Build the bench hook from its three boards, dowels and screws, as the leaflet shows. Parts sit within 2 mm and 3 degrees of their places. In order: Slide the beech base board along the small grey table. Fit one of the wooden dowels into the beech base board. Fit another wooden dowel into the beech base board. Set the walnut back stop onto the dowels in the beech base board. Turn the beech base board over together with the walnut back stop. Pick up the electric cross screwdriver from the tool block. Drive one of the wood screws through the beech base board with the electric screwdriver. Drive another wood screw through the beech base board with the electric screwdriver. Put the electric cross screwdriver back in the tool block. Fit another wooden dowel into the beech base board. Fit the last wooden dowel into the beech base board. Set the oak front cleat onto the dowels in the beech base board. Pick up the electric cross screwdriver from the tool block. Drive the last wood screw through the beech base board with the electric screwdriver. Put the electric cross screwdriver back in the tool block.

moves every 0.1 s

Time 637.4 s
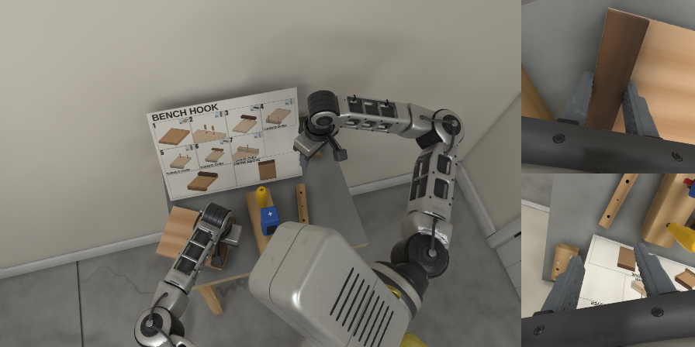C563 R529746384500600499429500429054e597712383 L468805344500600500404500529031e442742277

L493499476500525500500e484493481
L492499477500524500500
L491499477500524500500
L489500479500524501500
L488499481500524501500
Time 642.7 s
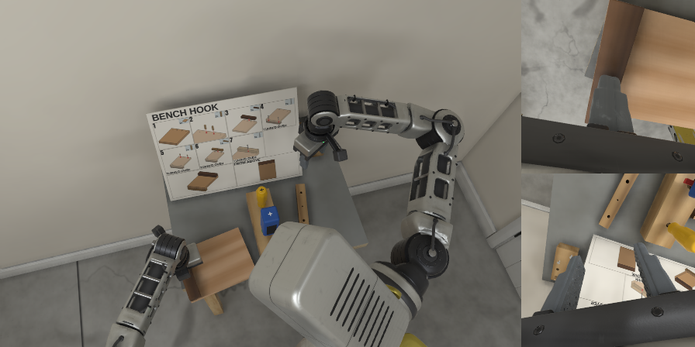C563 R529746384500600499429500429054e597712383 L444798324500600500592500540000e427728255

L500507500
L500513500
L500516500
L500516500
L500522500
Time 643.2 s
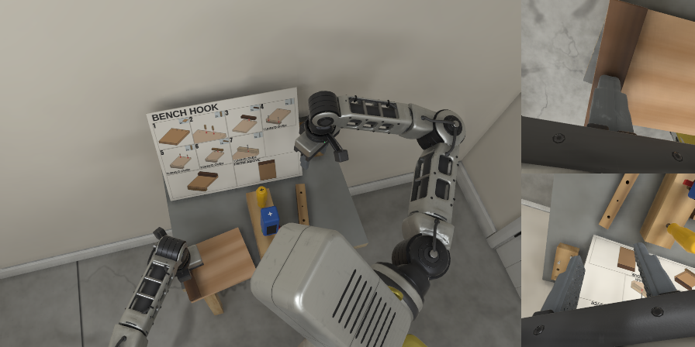C563 R529745384500600500429500429054e597712383 L444802324500600501592500540000e428730255

L500526500
L500525500
hold
hold
L500502500
L500482500500498500500e497488496
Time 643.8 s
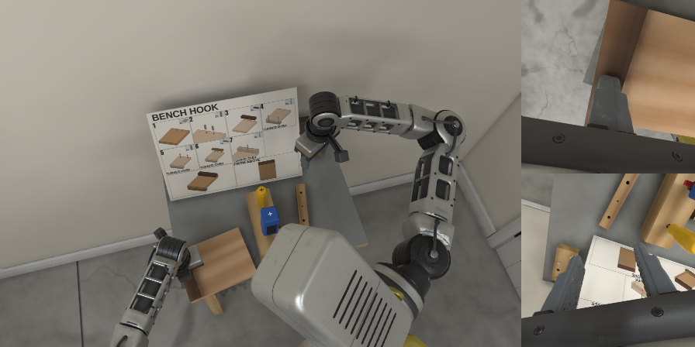C563 R529746384500600500429500430054e598712383 L444802324500600500592500540000e428731256

L500472501501489500500e497483498
L501474499501478500500
L501484499500471500500
L500490500500467500500
L501492500500466500500
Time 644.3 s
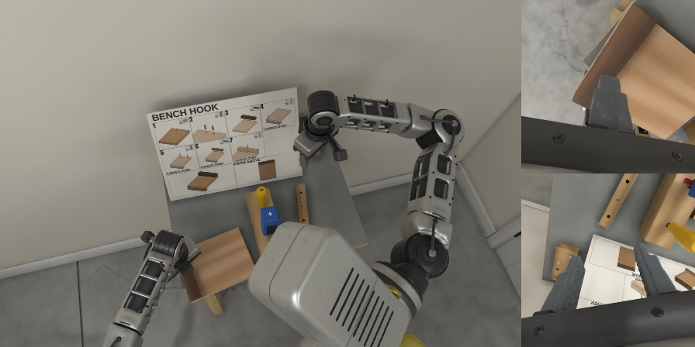C563 R529746384500600499429500429054e597712383 L444792324500600500568500574000e427726254

L501492499500466500500
L501492499500466500500
L501492500500466500500e500496501
L501492500499466500500e500493502
L501493500499466500500
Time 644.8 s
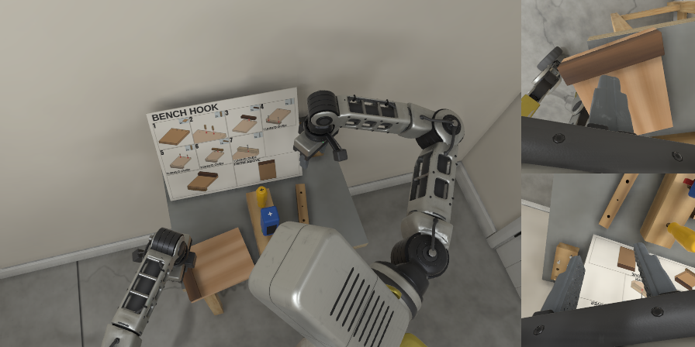C563 R529746384500600500429500429054e597712383 L445787323500600500509500600000e427724254

L500493500500466500500
L501493500500466500500
L501493499500465500500
L501493500500465500500
L500493500500466500500
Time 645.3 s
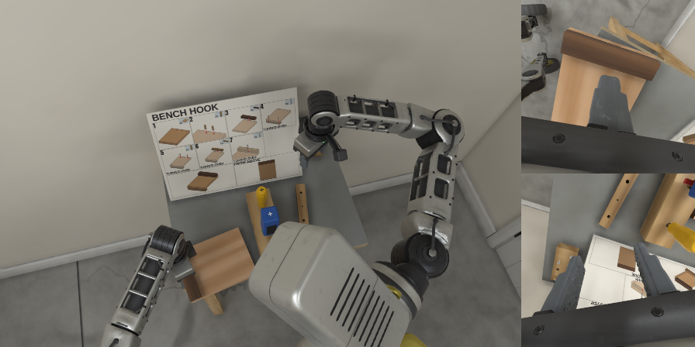C563 R529746384500600499429500429054e597712383 L445783323500600500446500584000e427723254

L501493500500466500500e500495501
L501493499500466500500e500495501
L501494499500466500500e500498500
L500494499500466500500e500496501
L500494500500466500500
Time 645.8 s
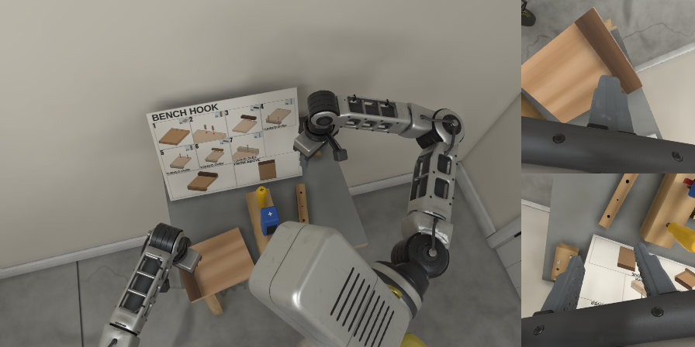C563 R529746384500600500429500429054e598712383 L446779323500600500406500535000e426721254

L501494500500466500500
L501494499500466500500
L501494499500466500500
L501494500500468500500
L501497500500480500500
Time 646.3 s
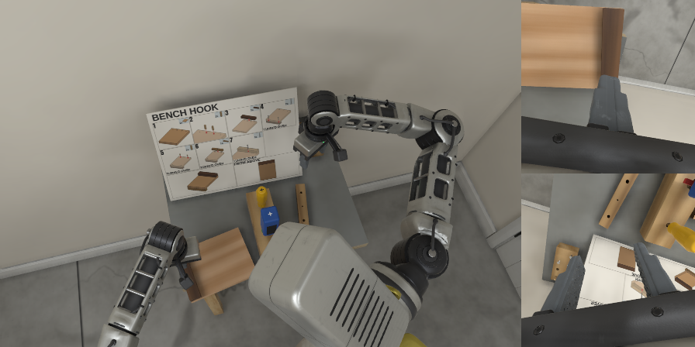C563 R529746384500600499429500429054e597712383 L446776323500600500404500472000e426720254

L500499500
L500500500500499500500
hold
hold
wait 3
L500501501
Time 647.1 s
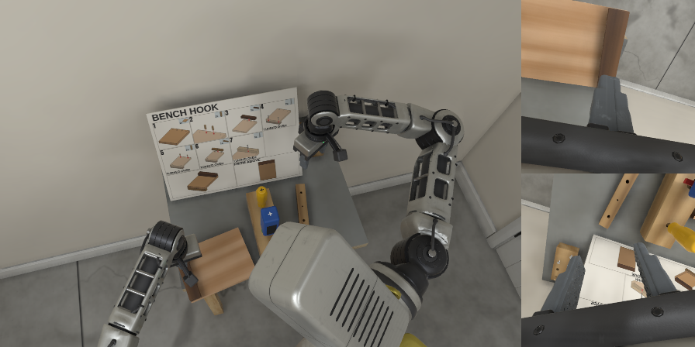C563 R529746384500600499429500429054e597712383 L446776323500600500406500466000e426720254

hold
hold
hold
B497500500
B486500500
L500500499 B472500500
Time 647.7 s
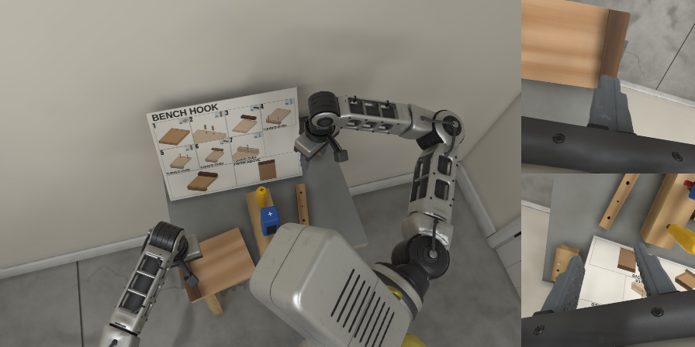C563 R530746383500600499429500430054e599712382 L447776322500600499406500466000e428721252

B459500500
B449500500
B443500500
B441500500
B444500500
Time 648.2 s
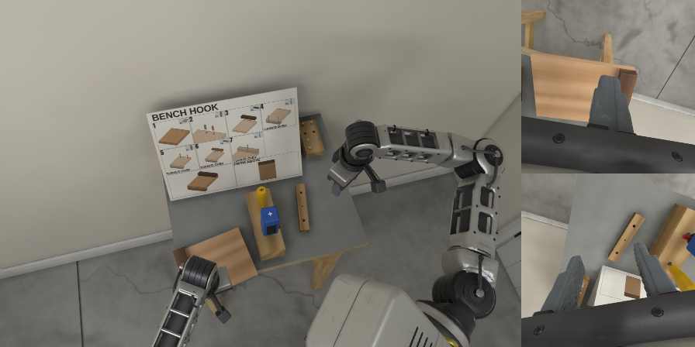C563 R550746363500600499429500429054e619712362 L467776302500600500406500466000e448721233

B451500500
B461500500
B474500500
B489500500
hold
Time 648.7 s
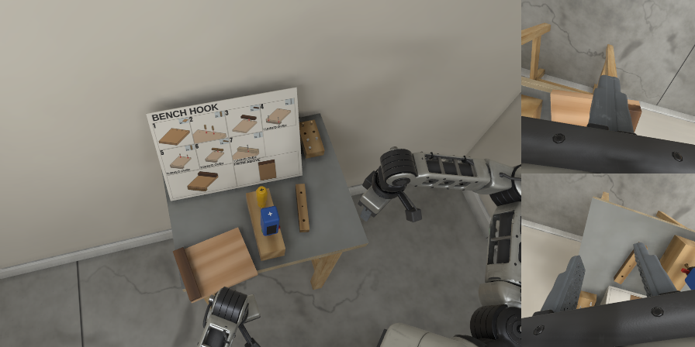C563 R564745349500600500429500429054e632712349 L481776288499600500406499466000e461721219

hold
hold
hold
hold
hold
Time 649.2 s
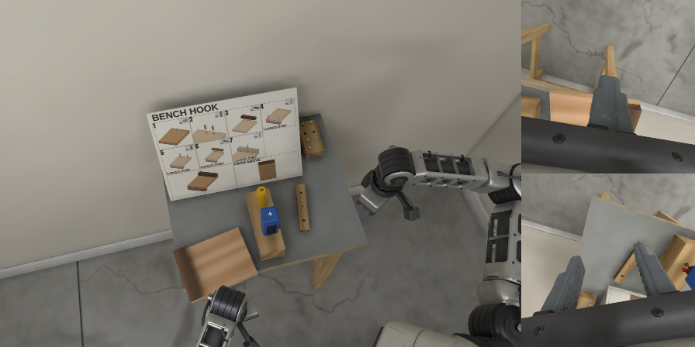C563 R563746350500600499429500429054e631712349 L480776289500600500406500466000e460721220

L495506503510492496510
L491511506520484491500
L488512506523482489500
L487512507523482490505
L487511507524481490500
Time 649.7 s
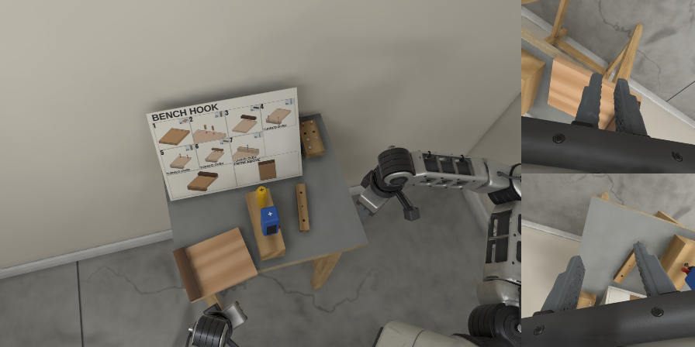C563 R563746350500600499429500429054e631712349 L475781292509594532419526448015e458728203

L487510507524481490505
L487510506523482490500
L486510506523482490505
L485509506524482490500
L485509506524482490505
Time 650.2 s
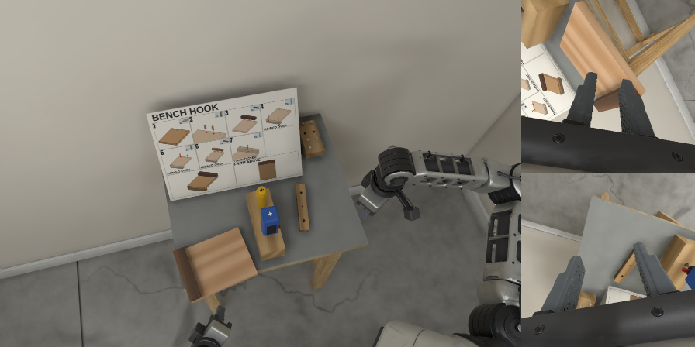C563 R563746350500600499429500429054e631712349 L468787295506569573447564444025e462738184

L485508505523482490500
L485508504523482490505
L487507504521484491500e521539487
L489506503518486492500
L487505503518486493504
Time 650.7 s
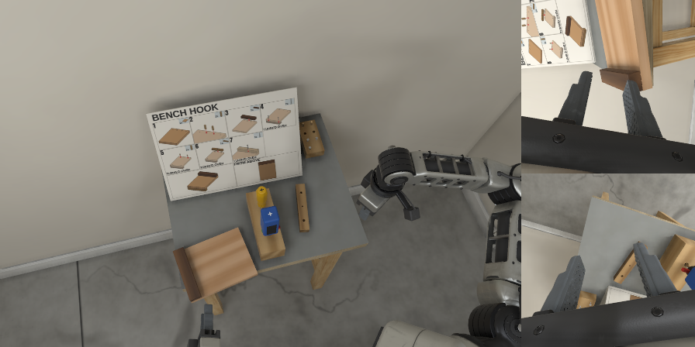C563 R563746350500600499429500429054e631712349 L461790298490535593476590464035e472756176

L485507502520484492500
L484510501522482490505
L486513502522482490500
L492517504519483492500
L504523510511490495500
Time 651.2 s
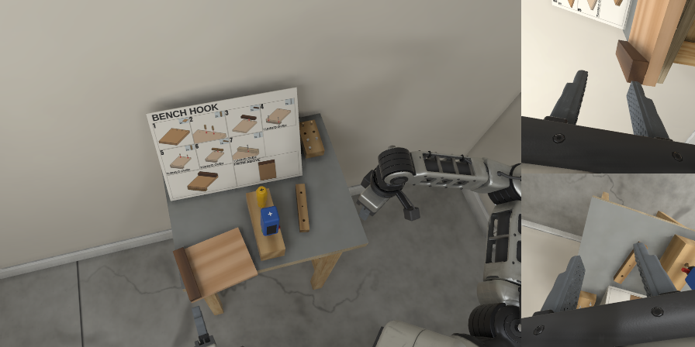C563 R563746350500600499429500430054e631712349 L453796299464502593498600497044e502785182

L514528516
L519529520
L521528519500499500500
L514517512
hold
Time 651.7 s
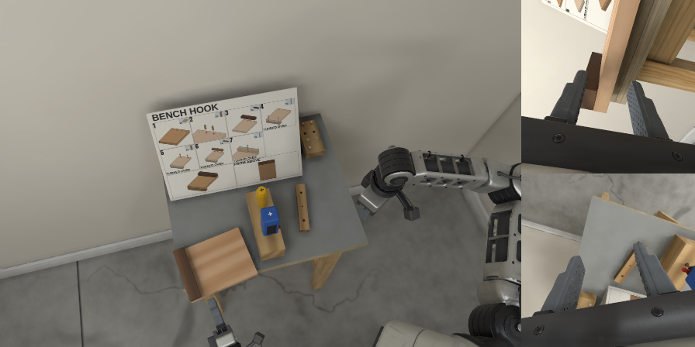C563 R563746350500600499429500429054e631712349 L462810307460500592500600501044e514791193

hold
hold
hold
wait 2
L499500501
hold
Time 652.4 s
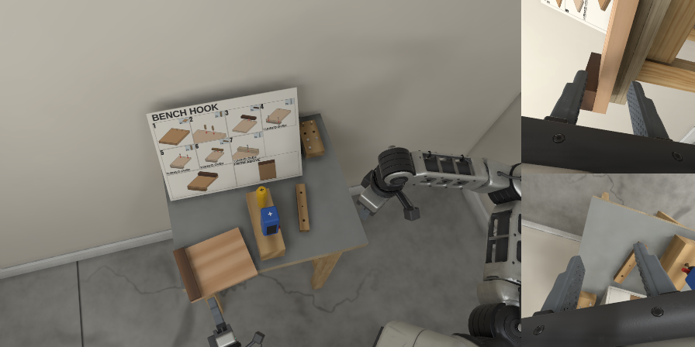C563 R563746350500600499429500429054e631712349 L462810307460500592500600500044e513791194

hold
L500500501
L497500509
L493500518
L491500522
L492500520
